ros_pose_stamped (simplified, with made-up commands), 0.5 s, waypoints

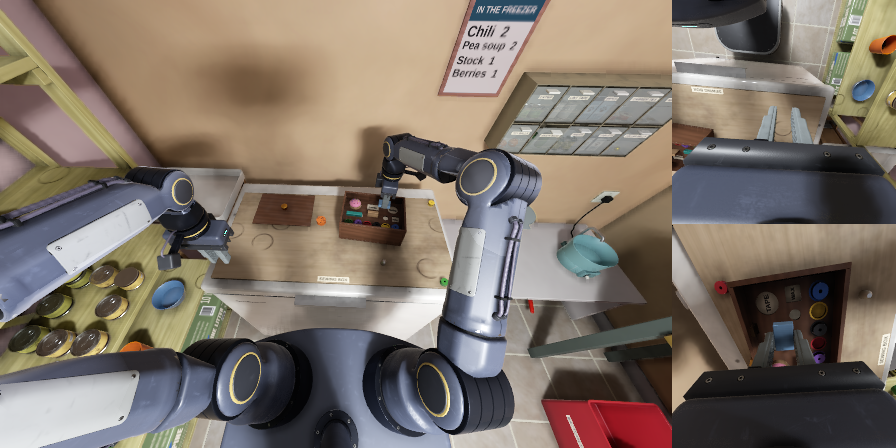R 600 -154 140, -1 0 -100, -99 17 1, 27. L 293 289 262, 0 0 -100, 1 100 0, 20. Base. Head 2 53. Camera 47 3 737, 60 2 -80, 4 -100 0
right_pose: {position: {x: 0.6005, y: -0.1536, z: 0.1401}, orientation: {x: 0.644, y: -0.765, z: -0.002, w: 0.004}}
right_gripper: {position: 0.0271}
left_pose: {position: {x: 0.2928, y: 0.2887, z: 0.2624}, orientation: {x: -0.003, y: -1.000, z: 0.002, w: 0.001}}
left_gripper: {position: 0.0201}
base: {forward: 0.0000, left: 0.0000, turn_left: 0.000}
head: {pan: 0.036, tilt: 0.926}

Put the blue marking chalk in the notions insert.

right_pose: {position: {x: 0.6293, y: -0.1207, z: 0.1375}, orientation: {x: 0.664, y: -0.748, z: 0.003, w: 0.001}}
right_gripper: {position: 0.0240}
left_pose: {position: {x: 0.2926, y: 0.2889, z: 0.2623}, orientation: {x: -0.003, y: -1.000, z: 0.002, w: 0.001}}
